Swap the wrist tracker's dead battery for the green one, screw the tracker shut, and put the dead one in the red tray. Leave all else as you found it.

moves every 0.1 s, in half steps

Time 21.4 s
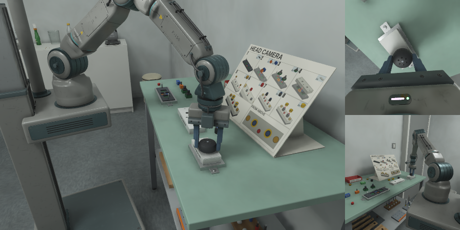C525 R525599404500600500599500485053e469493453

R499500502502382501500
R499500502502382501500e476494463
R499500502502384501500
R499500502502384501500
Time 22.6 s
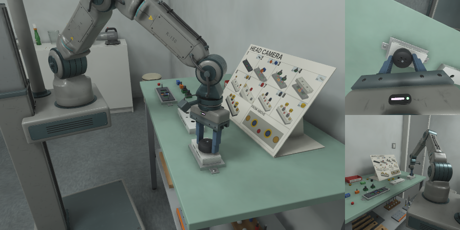C525 R525599404500600499438501579053e457493434

R500502500502384501500
R500502500502382501500e478514461
R500502500502382501500
R499502502503382500500
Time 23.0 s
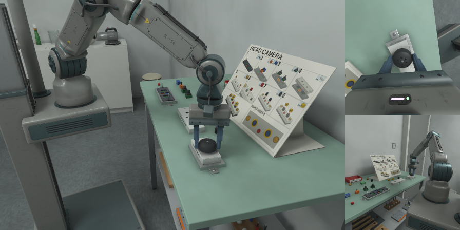C525 R525599404500600499400500498053e453495427

R499502502502382501500
R499502502502384501500
R500502500502392501500
R500502500502428501500
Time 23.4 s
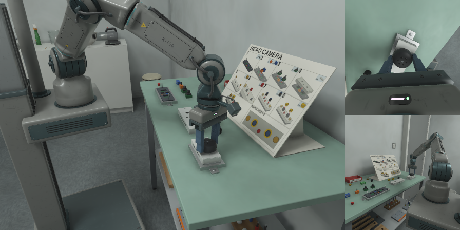C525 R525599404500600500430500428053e449498420

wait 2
R502502501500500500500
hold
R502502501500506500514
R500502500500526500500
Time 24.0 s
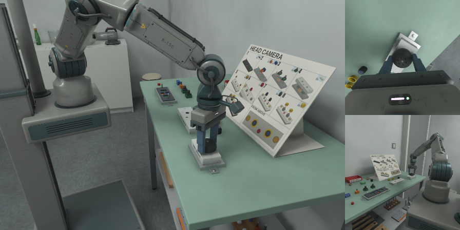C525 R525599404500600500435500424053e449499419

R500502500500552500500
R499500502500584500500
R499500502499606502500
R500498500499616502500
